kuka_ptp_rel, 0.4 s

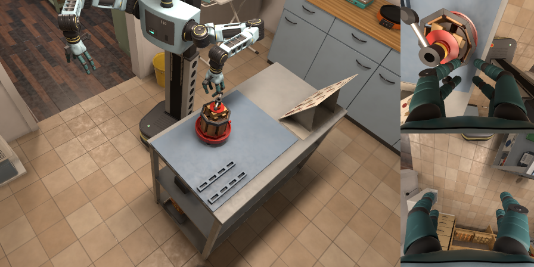R joints 115 23 -102 66 -68 97 132, 553 -134 342, 0 0 -100, 0 100 0, 112, tips 19 -66 131, 19 66 131, -19 66 131, -19 -66 131. L joints 66 127 -56 135 -71 90 -80, 250 436 275, 1 1 -100, -4 -100 -1, 21, tips 19 19 131, 19 -19 131, -19 -19 131, -19 18 131. Torso joints 722. Base. Camera 1193 868 1285, -54 -27 -80, -54 83 9

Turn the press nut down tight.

R: PTP_REL {A1 -0.26, A2 -0.31, A3 -0.07, A4 -0.67, A5 -0.06, A6 -0.03, A7 -0.37}
L: PTP_REL {A1 -3.81, A2 -4.12, A3 -3.00, A4 -18.65, A5 -3.44, A6 0.05, A7 4.79}
